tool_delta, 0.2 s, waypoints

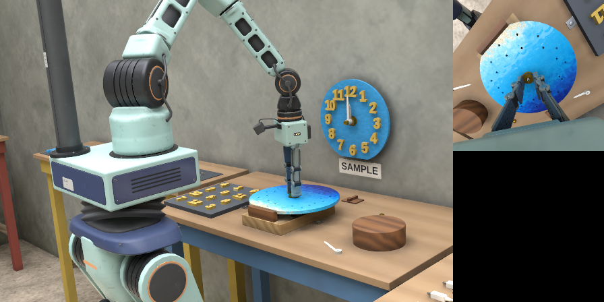R 141 452 1548, 0 100 0, -26 0 97, 23. Base. Camera 535, -2 21 98, 100 8 0

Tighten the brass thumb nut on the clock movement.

R500499501501499498511 B500501500
